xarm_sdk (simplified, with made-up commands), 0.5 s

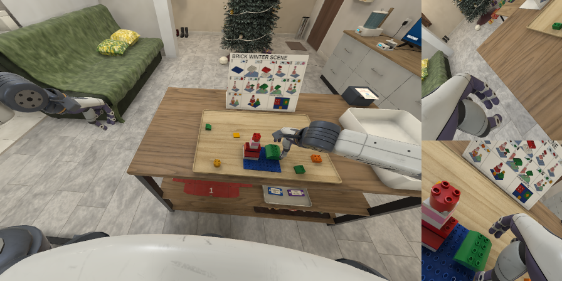R 500 -254 881, 0 0 -100, 100 -2 0, 71, tips 15 3 124, 23 90 125, 7 89 125, -10 40 64, -21 39 59. L 469 429 991, 0 0 -100, -99 17 0, 16, tips 15 -31 124, 24 -62 126, 6 -62 125, -10 -40 66, -22 -39 60. Base. Head 5 51. Camera 125 7 1365, 62 6 -78, 9 -100 0
right.set_servo_cartesian([500.3, -254.4, 880.6, 180.0, 0.1, 88.8])
right.set_gripper_position(629)
right.move_thumb(14.8, 3.5, 124.4)
right.move_index(23.4, 89.8, 125.0)
right.move_middle(6.7, 89.1, 124.8)
right.move_ring(-9.6, 39.9, 64.0)
right.move_little(-21.0, 38.8, 58.8)
left.set_servo_cartesian([468.9, 429.4, 990.8, -179.8, -0.2, -99.8])
left.set_gripper_position(140)
left.move_thumb(15.1, -31.4, 124.2)
left.move_index(23.6, -62.3, 125.7)
left.move_middle(6.1, -62.1, 125.1)
left.move_ring(-9.9, -40.0, 66.3)
left.move_little(-21.5, -38.8, 60.0)
base.move(0.0, 0.0, 0.0)
head.move(5.1, 51.3)

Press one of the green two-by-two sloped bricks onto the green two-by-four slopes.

right.set_servo_cartesian([492.2, -267.7, 884.6, 180.0, 0.1, 89.8])
right.set_gripper_position(389)
right.move_thumb(14.9, 17.4, 124.6)
right.move_index(23.4, 75.0, 125.4)
right.move_middle(6.7, 74.5, 125.1)
right.move_ring(-9.6, 39.9, 65.6)
right.move_little(-20.7, 38.9, 58.9)
left.set_servo_cartesian([468.9, 429.4, 990.6, -179.8, -0.1, -99.8])
left.move_thumb(15.4, -31.7, 124.5)
left.move_middle(6.1, -62.9, 125.7)
left.move_ring(-9.9, -40.0, 66.4)
left.move_little(-21.4, -39.4, 59.7)
base.move(0.0, -0.1, 0.0)
